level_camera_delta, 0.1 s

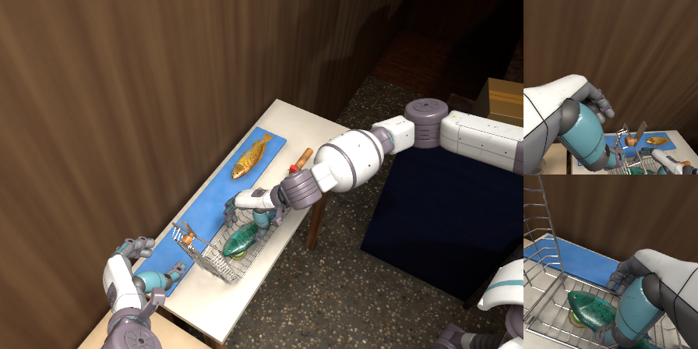R -33 1091 665, -16 98 -15, -83 -5 56, 69, tips 21 13 153, 34 103 154, 9 102 154. L -183 778 405, 43 59 69, 85 1 -53, 58, tips 21 -19 153, 30 -97 154, 6 -97 154. Base. Camera 1167, 1 79 62, 100 -1 0

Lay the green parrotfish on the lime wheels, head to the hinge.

R500498501500500500501t501500500i500501500m500500501 L500500500500500500499t500500500i500501500m500500500 B500500500
